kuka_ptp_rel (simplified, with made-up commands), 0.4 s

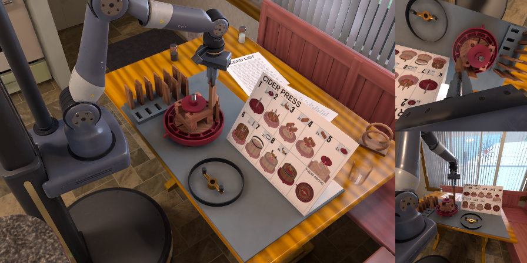R joints 6 28 82 0 70 136, 508 -50 1033, -1 0 -100, -61 79 1, 7. Torso joints 513. Base. Camera -15 -916 1862, 32 60 -73, 88 -48 0

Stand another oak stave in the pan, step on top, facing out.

PTP_REL {A1 1.03, A2 7.24, A3 3.01, A4 0.07, A5 -10.25, A6 0.75}
GRIP(0.0)
